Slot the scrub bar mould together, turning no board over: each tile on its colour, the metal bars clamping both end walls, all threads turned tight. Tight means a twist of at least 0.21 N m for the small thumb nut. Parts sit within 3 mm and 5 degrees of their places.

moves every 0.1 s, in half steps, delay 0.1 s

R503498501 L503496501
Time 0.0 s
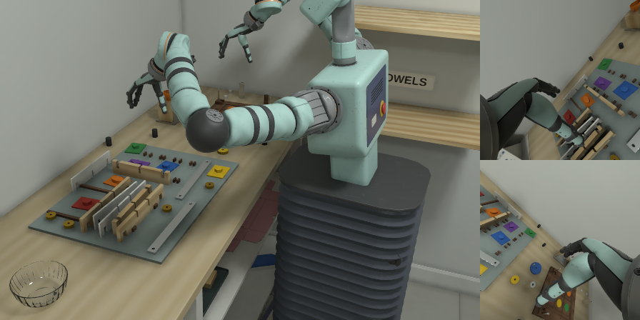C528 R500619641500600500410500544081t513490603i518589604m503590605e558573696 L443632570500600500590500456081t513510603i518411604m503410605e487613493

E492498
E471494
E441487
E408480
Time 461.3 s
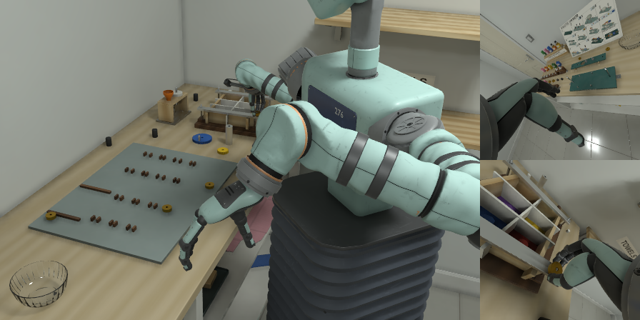C528 R519683684501600495547504588021t513523604i520556605m505557605e569654624 L496615397500600500591500542081t513510603i518411604m503410605e586591385

R504496498500466500500t499498500i500501500m500502500
R501496498499468502500t499498500i500502500m500503500
R500492500499474502500t499494500i499506500m500506500
R502488501t499493500i499508500m500506500
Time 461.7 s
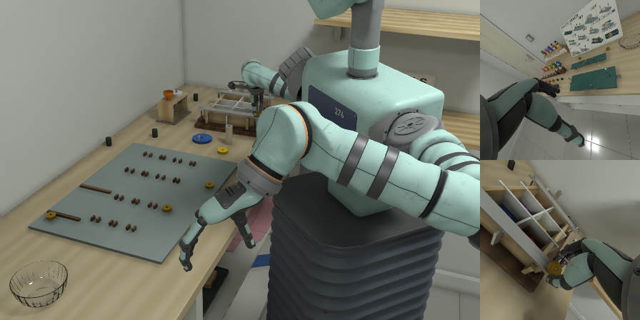C528 R519683684502600495525504597026t513521604i521559605m505560606e576650624 L496615397500600500591500542081t513510603i518411604m503410605e586591385

R500486500500496500500t500494500i500506500
R500490500i500502500
hold
hold
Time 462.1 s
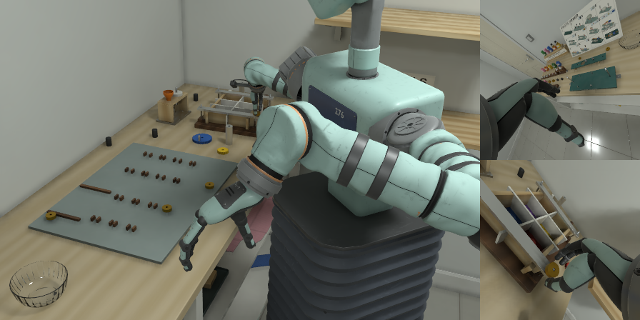C528 R519681684502600495521504598038t513514604i520565605m505565606e576649624 L496615397500600500591500542081t513510603i518411604m503410605e586591385

R501486498
R501474498
R500470500
R500470500
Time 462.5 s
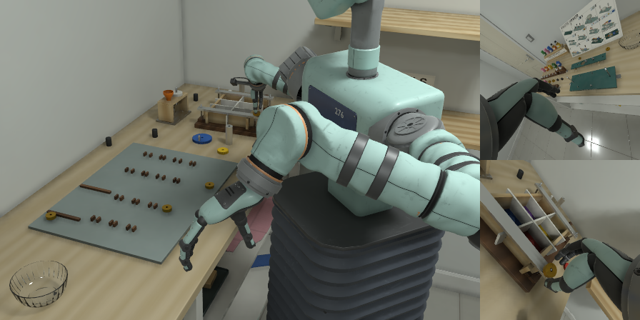C528 R520678684502600495521504598038t513514604i520565605m505565606e576648625 L496615397500600500591500542081t513510603i518411604m503410605e586591385

R500480500
hold
hold
hold
Re506488505
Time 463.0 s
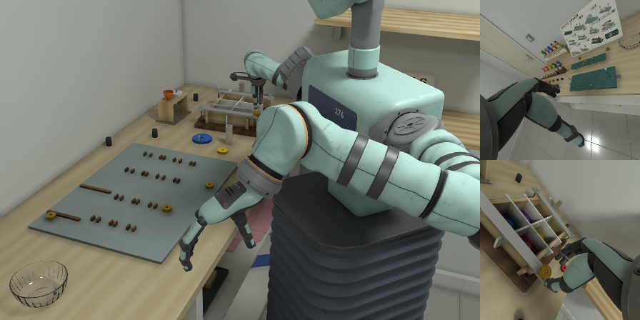C528 R519675684502600495521504598038t513514604i520565605m505565606e576647626 L496615397500600500591500542081t513510603i518411604m503410605e586591385

Re519464515
Re524446522
Re521448519
hold
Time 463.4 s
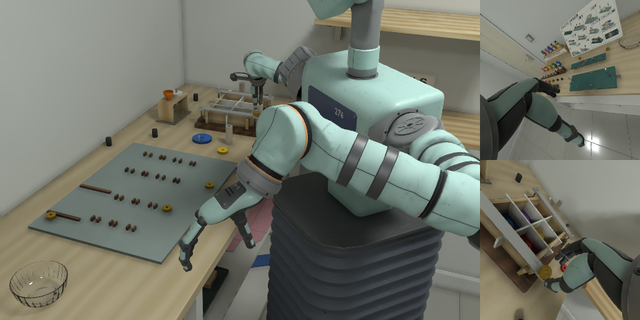C528 R519675684503600495521504598038t513514604i520565605m505565606e580638629 L496615397500600500591500542081t513510603i518411604m503410605e586591385

hold
hold
B503504500
B512513502
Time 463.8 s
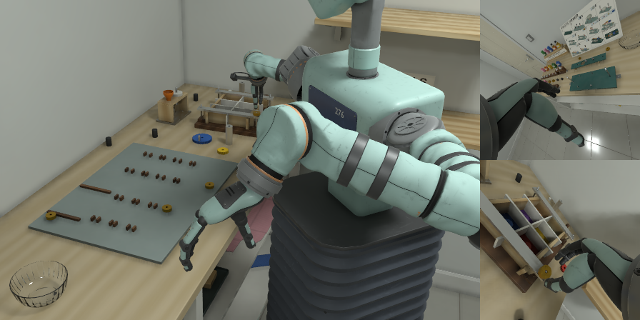C528 R519675684502600495521504598038t513514604i520565605m505565606e580637629 L496615397500600500591500542081t513510603i518411604m503410605e586591385

B520523503
B523527504
B519522503
B510511502
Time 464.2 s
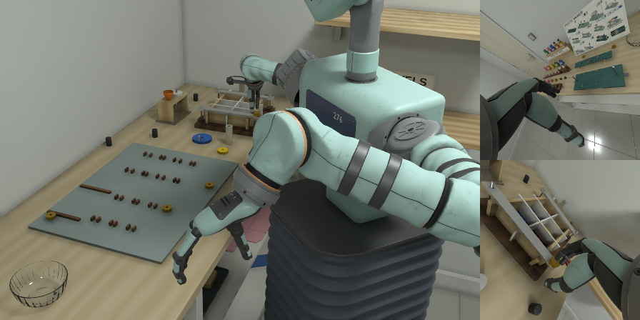C528 R514674670502600495520504598038t513514604i520565605m505565606e576637616 L493615383500600500590500543081t513510603i518411604m503410605e583591372

hold
hold
hold
hold
